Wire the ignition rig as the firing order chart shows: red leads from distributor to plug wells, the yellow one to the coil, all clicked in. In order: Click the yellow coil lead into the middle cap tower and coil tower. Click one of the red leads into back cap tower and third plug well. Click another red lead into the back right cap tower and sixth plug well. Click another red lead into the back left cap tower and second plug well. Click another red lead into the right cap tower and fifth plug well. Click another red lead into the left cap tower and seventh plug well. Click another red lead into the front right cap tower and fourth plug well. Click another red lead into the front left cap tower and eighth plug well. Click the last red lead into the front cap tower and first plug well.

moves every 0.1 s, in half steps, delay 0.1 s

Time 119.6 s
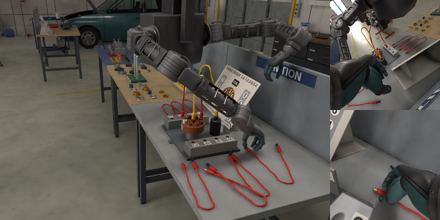C523 R604665540495599514594500533026t515527624i521567625m504569626r488568621e510568527 L640596591511598516598486514028t515475625i521431626m504432626r488432622e654546672

Rm500498499
hold
hold
R501504496503498501500
R503510495504498501500
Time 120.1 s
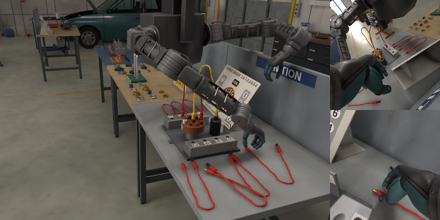C523 R604664540495599514594500533026t515527624i521567625m504567625r488568621e510568527 L640596591511598516598486514028t515475625i521431626m504432626r488432622e654546672

R502520499
R499526504
R497526505
R499520503
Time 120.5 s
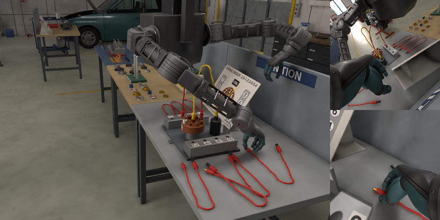C523 R604668540494598516594500534026t515527624i521567625m504567625r488568621e511572528 L640596591511598516598486514028t515475625i521431626m504432626r488432622e654546672

hold
hold
hold
R498506501t500504500i500495500m500496501r500496500
R498508501
